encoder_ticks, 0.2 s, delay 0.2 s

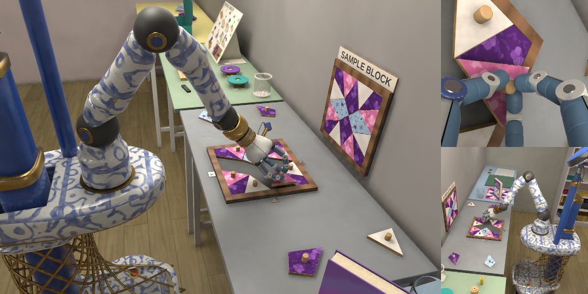R joints 37 30 35 130 44 -32 18, 576 -105 56, 68 -26 -69, 1 -93 36, 10, tips 0 -15 146, 7 4 143, -13 7 147. Torso joints 499. Base. Camera 166 -861 685, 23 81 -55, 97 -26 2
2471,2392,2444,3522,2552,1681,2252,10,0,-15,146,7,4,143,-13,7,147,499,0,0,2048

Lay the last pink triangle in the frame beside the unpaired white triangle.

2482,2409,2456,3538,2503,1642,2283,0,0,-11,144,7,4,143,-8,2,143,499,0,0,2048
